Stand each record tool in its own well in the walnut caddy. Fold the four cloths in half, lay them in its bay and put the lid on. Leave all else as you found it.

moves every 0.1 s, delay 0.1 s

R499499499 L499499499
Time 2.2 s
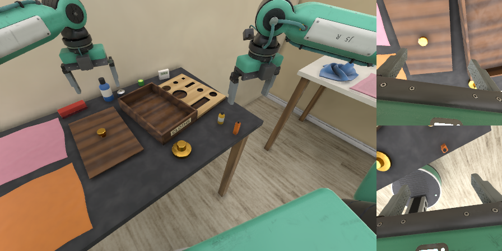C547 R548579352501600500594499535110e632538317 L426580367500600499593500536110e383537286 E480546

E509499
E532497
L500499498 E566493
E600490
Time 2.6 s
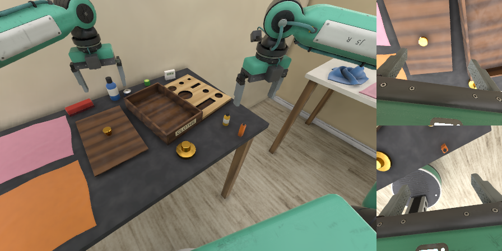C546 R556579349501600500596499529110e638538308 L435580371500600499596500530110e387537294 E483545

E626487
E638486
E636486
E619488
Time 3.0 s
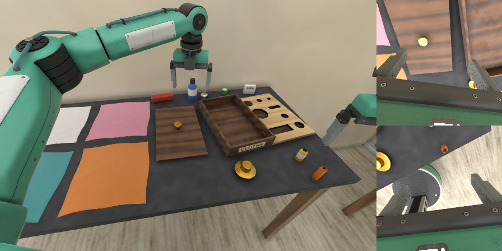C544 R603580314501600499599499486110e660539243 L503581385500600499599500487110e426538335 E508543

E589491
hold
hold
hold
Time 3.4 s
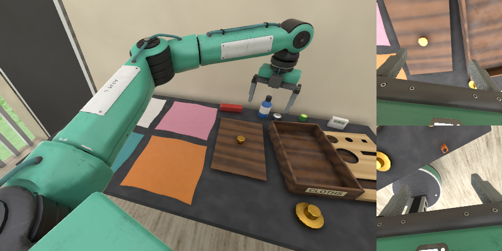C541 R631581262500600499583499445110e652540173 L571582369499600499584500446110e480539357 E533540

hold
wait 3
E497499
E478498
E448495
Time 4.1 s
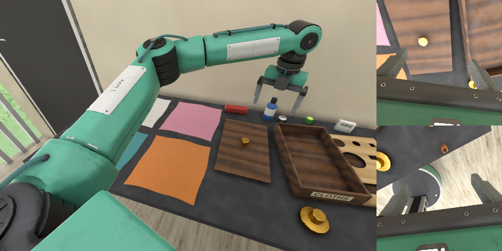C541 R631581260500600499583499444110e651540171 L573582368499600499583500444110e482539357 E534540

E412492
E384489
E369487
E371488
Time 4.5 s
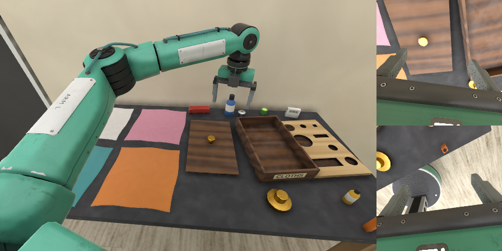C539 R616582295500600499595499469110e660541216 L529583382499600499596500470110e445540345 E518539

E389489
E422493
hold
hold
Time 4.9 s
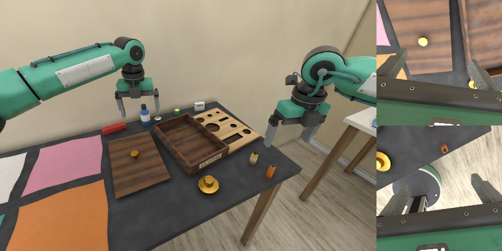C537 R569583340501600500598499518110e646542291 L452584376500600499598500519110e395541304 E489536

hold
hold
hold
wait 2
E500508
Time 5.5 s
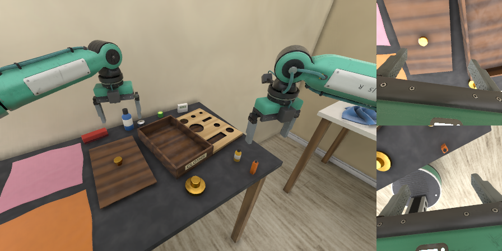C536 R562583344501600500597499524110e641542300 L442584372500600499597500525110e390541297 E486536

E500532
E500564
E500594
E500608
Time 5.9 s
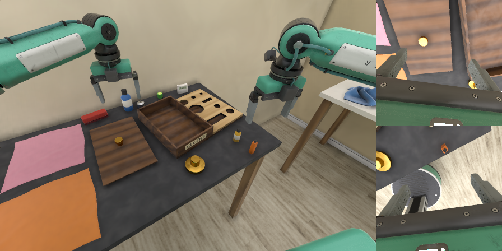C545 R561580346501600500597499524110e641539302 L442581374500600499597500525110e390538298 E486544

E500600
E500573
hold
hold
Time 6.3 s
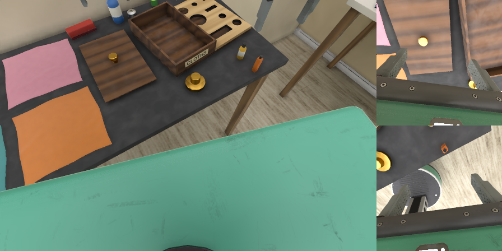C567 R561571352501600500597499525110e641530309 L442572380500600499597500526110e390529305 E486567

hold
hold
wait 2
R500499498500500500497
R500502499500499500500
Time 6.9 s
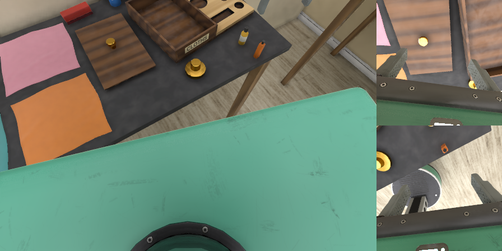C570 R561571353501600500597499525110e641530309 L442572381500600499597500526110e390529305 E486569

R500505501500497500488
R501511503500494500500
R502517504501492500485
R503525506501489500500
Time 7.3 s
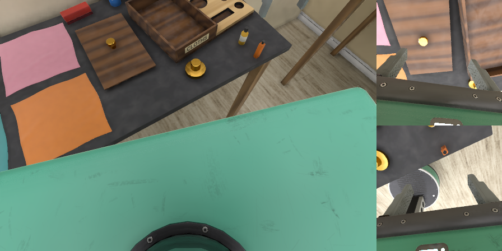C570 R562574354501600499595500530087e642531309 L442572381500600499597500526110e390529305 E486569

R503530508500487500486
R504532509500486500500
R504531509501486500490
R503528507501487500500e501506501
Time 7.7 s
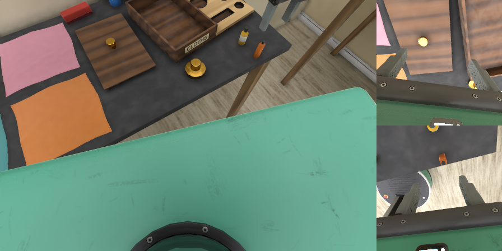C570 R564587358501600500588500548060e642535310 L442572381500600499597500526110e390529305 E486569

R502524506500489500493e500503502
R502518505500491500500
R501514504501493500500
R501510502501495500500
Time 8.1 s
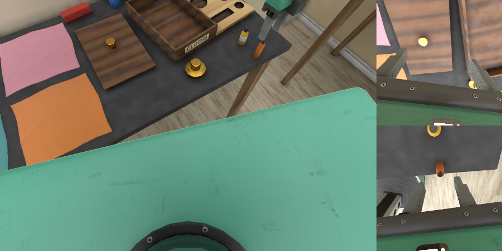C570 R565597361500600500580500561052e642537310 L442572381500600499597500526110e390529305 E486569

R500506500
R500502500500499500500
R500499499500500500497
hold
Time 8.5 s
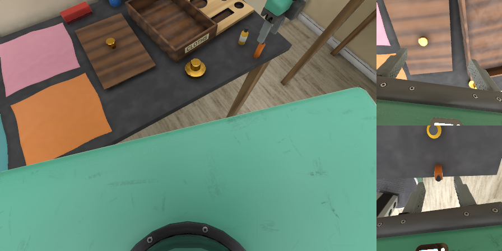C570 R565599362500600500577500563052e642539310 L442572381500600499597500526110e390529305 E486569

hold
R499499499
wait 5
R499498498
hold
R499498498
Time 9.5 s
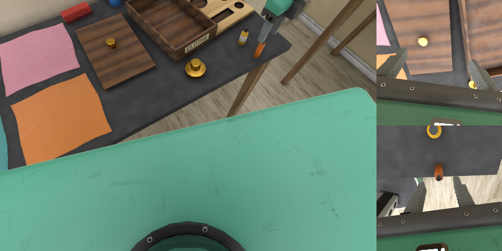C570 R565599362500600500577500563049e642539310 L442572381500600499597500526110e390529305 E486569

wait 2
R499502499
R499507499500500500491
R499515499
R499521499500499500491
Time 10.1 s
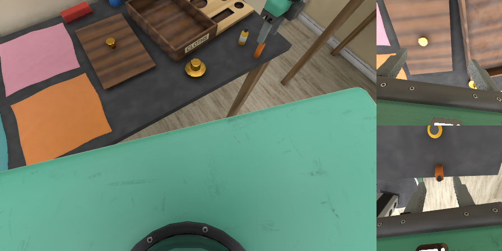C570 R565601361500600500577500563043e642539310 L442572381500600499597500526110e390529305 E486569

R499522500
R499519500
R499513499
R499507499
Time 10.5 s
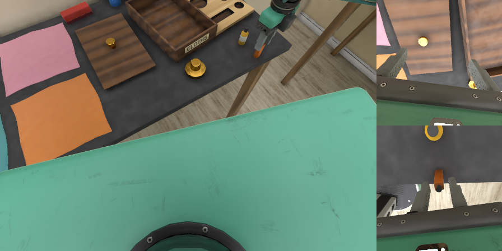C570 R565610362500600500577500564034e642541311 L442572381500600499597500526110e390529305 E486569

R499502499
hold
hold
R500499499
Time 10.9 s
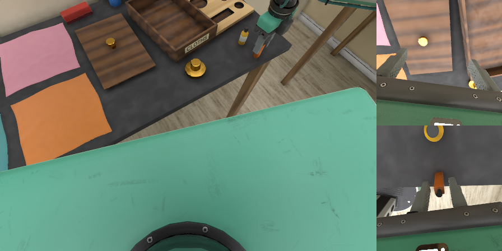C570 R565612362500600500577500564034e642542312 L442572381500600499597500526110e390529305 E486569

R500499499500500500496
hold
R499499499500500500496
hold
R499499499500500500496
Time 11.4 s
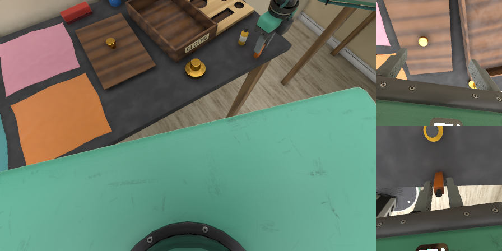C570 R565612362500600500577500564026e642542312 L442572381500600499597500526110e390529305 E486569

hold
R500499498501500500496
hold
R500498499500500500496
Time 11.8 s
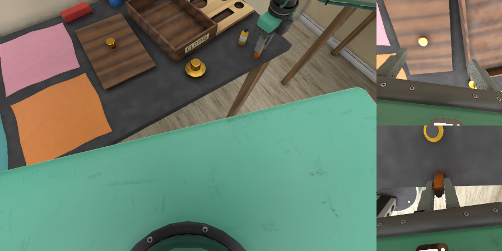C570 R565612362500600500577500564018e642542311 L442572381500600499597500526110e390529305 E486569

hold
R499499499500500500496
hold
R499499499500500500496
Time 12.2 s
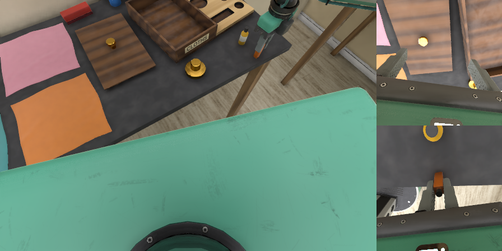C570 R565612362500600500577500564015e642542311 L442572381500600499597500526110e390529305 E486569

hold
hold
hold
R500495499
R499491499500501500500
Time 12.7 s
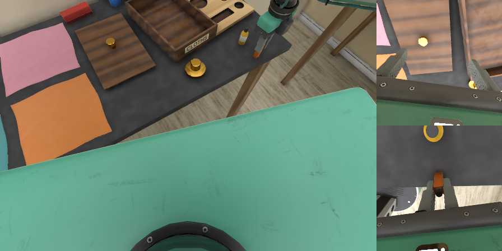C570 R565612362500600500577500564015e642542311 L442572381500600499597500526110e390529305 E486569

R499484499
R499477500500502500500e498490501
R499468502500503500500
R498463504500504500500
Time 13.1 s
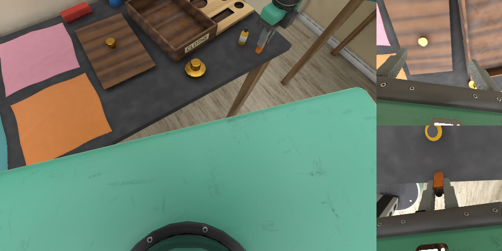C570 R565605362500600500578500562015e642540311 L442572381500600499597500526110e390529305 E486569

R496462509500505500500
R494462516500508500500
R492466522500510500500
R491471524500510499500
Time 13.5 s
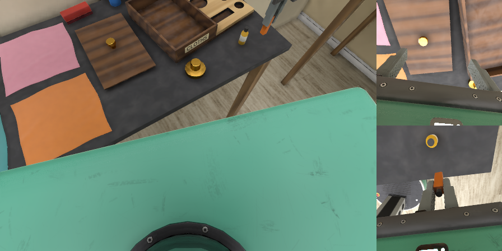C570 R563589368499600500584501554015e640535313 L442571381500600499597500526110e390529305 E486569

R491476523500509499500
R492479520500509500500
R494484516501507500500
R496487512501505500500e490491508
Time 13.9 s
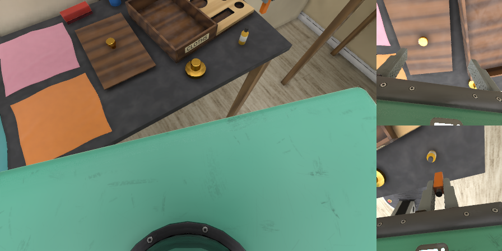C570 R560580377500600499590500543015e634531319 L442572381500600499597500526110e390529305 E486569

R497490508501504500500
R497493504
R498497501500501500500
hold
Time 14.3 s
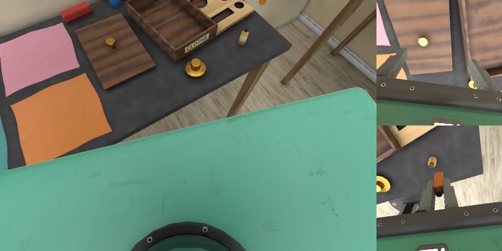C570 R559577380500600500592500539015e631528321 L442572381500600499597500526110e390529305 E486569

hold
hold
B502497503
B510490513
B521480527
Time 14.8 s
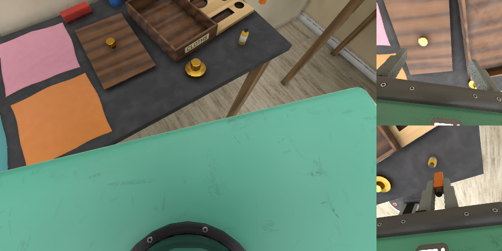C570 R559577381500600500592500538015e631528322 L442571381500600499597500526110e390529305 E486569

B531471540
B539464549
B543459554
B544458556
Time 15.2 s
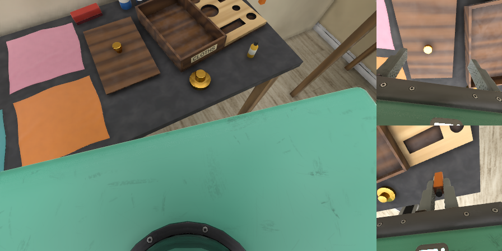C570 R559577381500600500592500538015e630528322 L442572381500600499597500526110e390529306 E486569

B542461554
B537466547
B528473536
B518483524
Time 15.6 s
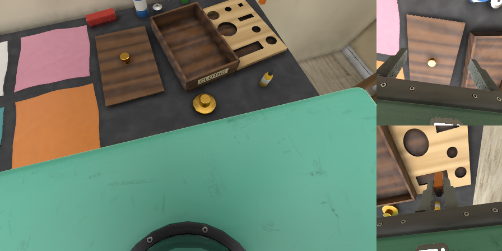C570 R559577380500600500592500538015e630528321 L441572380500600499597500526110e389529304 E486569

hold
hold
hold
hold
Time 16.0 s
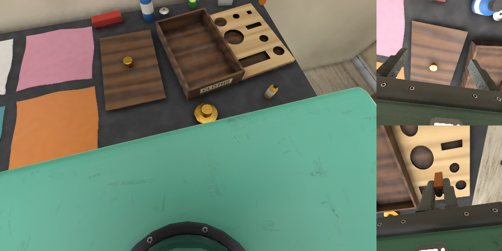C570 R559577380500600500592500538015e631528321 L442571380500600499597500526110e389528304 E486569

hold
hold
hold
hold
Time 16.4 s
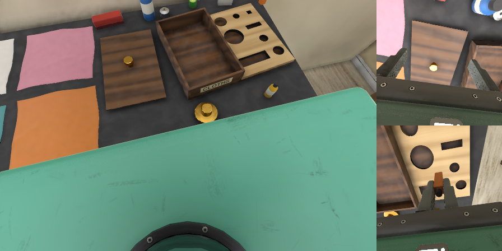C570 R559577381500600500592500538015e631528321 L442572381500600499597500526110e390529305 E486569

L499499498 E499497
E496478
E490448
E484418
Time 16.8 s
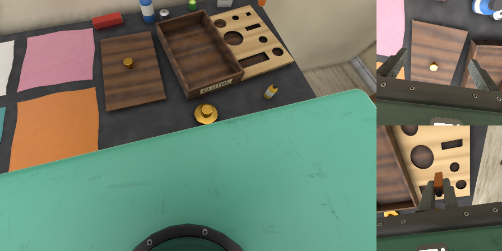C569 R558577380500600500592500539015e630528322 L441572380500600499597500526110e390529304 E485568

E480401
E481408
E486435
hold
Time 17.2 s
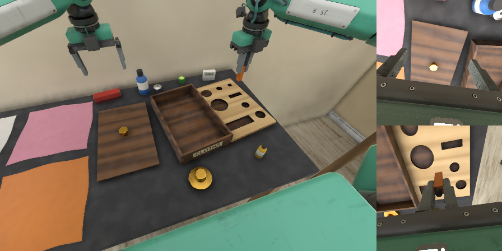C548 R548584378500600500589500545015e624536324 L431579369500600499595500533110e385536290 E481547

hold
hold
hold
hold
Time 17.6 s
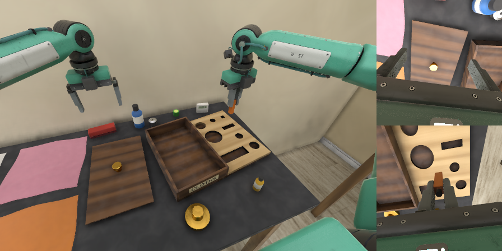C541 R544587377500600500588500547015e621539326 L427582366500600499594500535110e383539286 E480540

hold
R500500502
R500500507
R500501515
R500502522
R500504530
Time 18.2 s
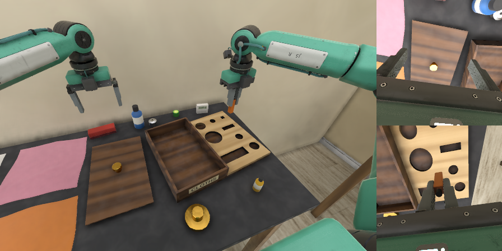C541 R544588381500600500588500547015e620539327 L427582366500600499594500535110e383539286 E480540

R501505537
R501506542
R501507543e474499516
R501511537e475500515
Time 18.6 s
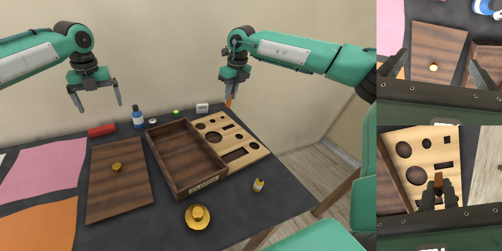C541 R545590396500600499588501547015e612540332 L427582366500600499594500535110e383539286 E480540

R501515528e480507513
R500520516e487509509
R500523506e493510506
R500521501
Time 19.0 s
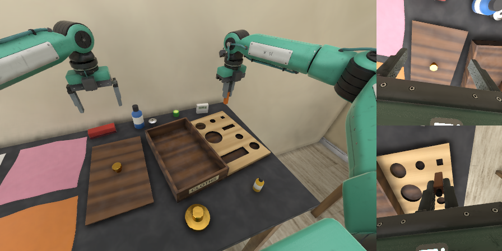C541 R545597408500600499588500547015e605541337 L427582366500600499594500535110e383539285 E480540

R500518499
R499512498
R499508498
hold
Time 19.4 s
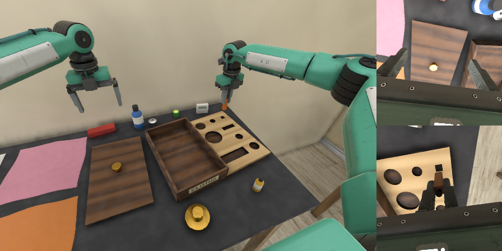C541 R545605409500600500588500548015e605545337 L427582366500600499594500535110e383539285 E480540

hold
hold
hold
R499501499
R500505499500501500500
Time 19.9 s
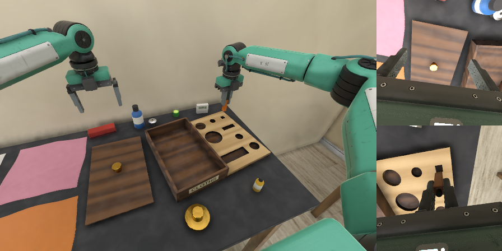C541 R545606409500600500588500547015e605545338 L427582366500600499594500535110e383539285 E480540

R500511499
R500516499
R499517498
R499514498501501500500
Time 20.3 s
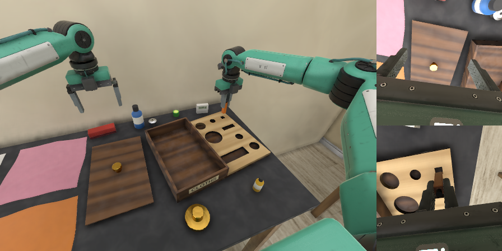C541 R545611409500600500588500547015e605547338 L427582366500600499594500535110e383539285 E480540

R499509498
R500505498
R500501499
hold
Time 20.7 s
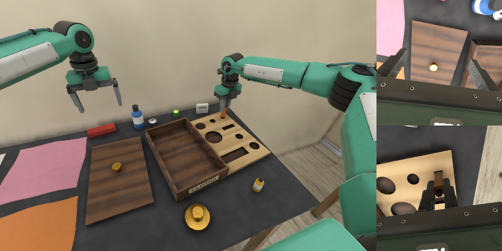C541 R545616409500600500589500546015e605549338 L427582366500600499594500535110e383539285 E480540

hold
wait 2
R498499498
R498500498
R499501499
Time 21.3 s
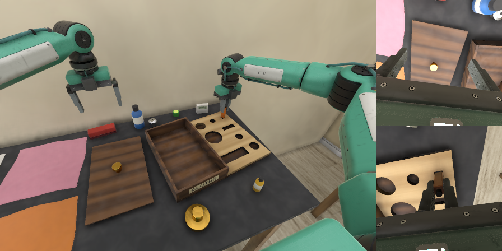C541 R545616409500600500589500546015e605549338 L427582366500600499594500535110e383539285 E480540

R500502499
R500502499
R499503498
R499503498
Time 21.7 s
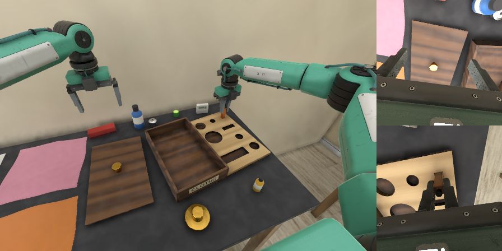C541 R545617409500600500589500546015e605549338 L427582366500600499594500535110e383539285 E480540

R499504499
R500503499
R500502499
R500501499
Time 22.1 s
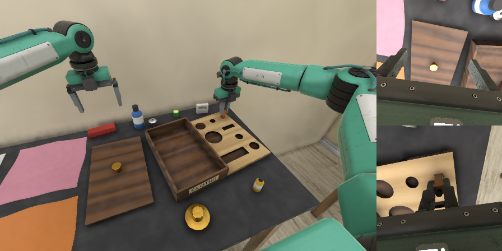C541 R545619409500600500589500546015e605550338 L427582366500600499594500535110e383539285 E480540

hold
hold
R500501498500500500515
hold
hold
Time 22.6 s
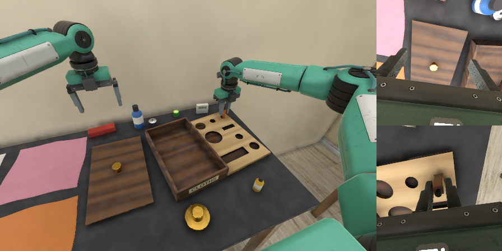C541 R545620409500600501589500546030e605550338 L427582366500600499594500535110e383539286 E480540

R499498499
hold
hold
hold
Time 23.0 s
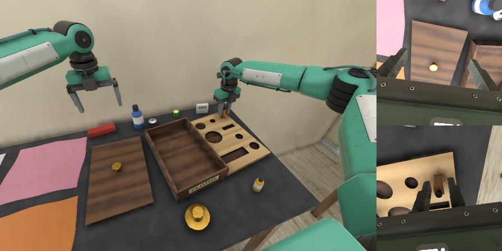C541 R545620409500600500589500546030e605551338 L427582366500600499594500535110e383539285 E480540

hold
R500494499
R500489499500500499507
R499481498
